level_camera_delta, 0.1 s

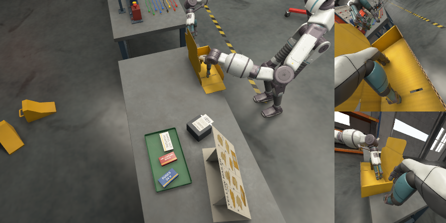R 123 1208 1599, 21 90 -39, -38 -29 -88, 56, tips 21 20 153, 30 96 154, 6 96 155. L 174 1329 1336, -12 99 -3, 39 2 -92, 119, tips 23 12 151, 29 -130 153, 6 -130 154. Base. Camera 2149, -6 81 58, 100 8 0

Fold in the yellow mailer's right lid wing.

R473500517486518482501t500500500i500500500m500500500 L501514499499500498488t503496501i500500500m501504501
